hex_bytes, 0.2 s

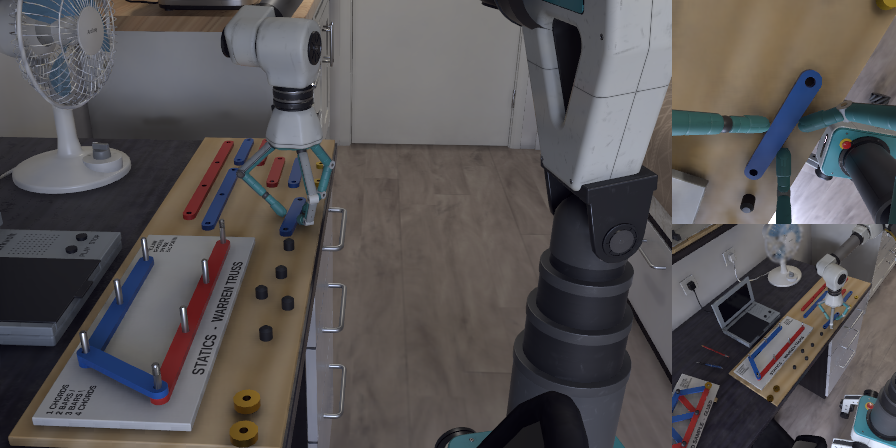R -63 519 1036, 0 100 0, 99 0 -16, 31, tips 0 -22 167, 19 11 167, -19 11 167. Base. Camera 513, 0 44 90, 100 0 0

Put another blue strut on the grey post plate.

80180581C800800800D1F800800800800800800800800800800800800
